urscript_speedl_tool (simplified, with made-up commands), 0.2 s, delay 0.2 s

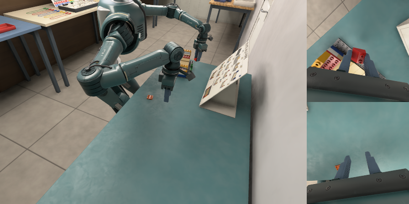R 89 481 592, 0 100 0, -26 0 -96, 38. L 349 563 1144, 0 100 0, 28 0 -96, 31. Base. Camera 632, 4 66 75, 100 -5 0

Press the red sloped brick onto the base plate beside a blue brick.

right: speedl(in_tool([0.000, 0.000, 0.000, 0.00, 0.00, 0.00]), a=5)
right: rq_move(166)
left: speedl(in_tool([-0.033, -0.048, 0.042, -0.01, 0.02, 0.76]), a=5)
left: rq_move(203)
set_base([0.000, 0.000, 0.00])
